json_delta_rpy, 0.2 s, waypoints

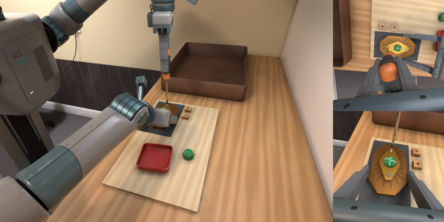R 583 -67 829, 16 76 -63, 98 -20 0, 88. L 594 -3 994, 0 0 -100, 3 -100 0, 33. Base. Camera 674 -622 1256, -10 81 -58, 99 11 -2

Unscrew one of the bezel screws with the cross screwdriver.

{"right": {"position": {"x": -0.1, "y": 0.0, "z": 0.0}, "rotation": {"roll": -0.1, "pitch": 0.0, "yaw": -0.1}, "grip": 0.61}, "left": {"position": {"x": -0.2, "y": 1.4, "z": 0.3}, "rotation": {"roll": -0.2, "pitch": 0.3, "yaw": -36.0}, "grip": 0.00}}
